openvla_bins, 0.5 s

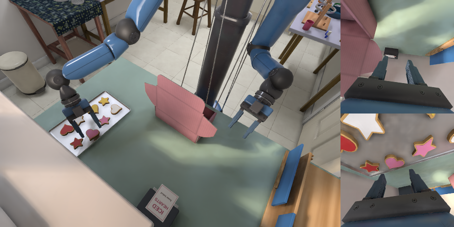R -331 66 743, 34 85 41, 78 -50 38, 64. L 245 60 647, -59 80 15, 72 60 -36, 50. Base. Camera 722, 5 -56 -83

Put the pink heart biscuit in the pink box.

128 143 147 128 127 127 165 128 128 128 128 128 128 135 128 128 128
